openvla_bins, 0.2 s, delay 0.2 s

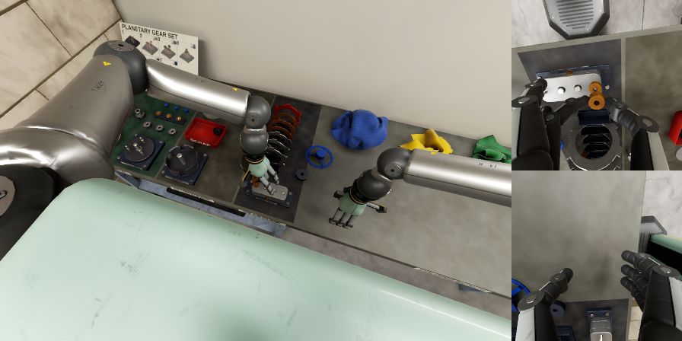R 305 142 720, 0 46 89, -32 84 -44, 73, tips 0 -46 145, 23 45 147, 0 45 147, -23 45 147. L -1 25 734, 1 46 89, -87 -44 24, 20, tips 0 20 144, 23 -79 145, 0 -18 146, -23 -78 145. Base. Head 19 62. Camera 1638, 0 -47 -88

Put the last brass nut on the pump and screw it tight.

128 128 128 128 128 128 150 128 128 128 128 128 128 128 128 128 128 128 128 147 134 126 128 94 64 10 128 128 128 128 128 128 128 128 128 128 128 128 128 128 128 128 128
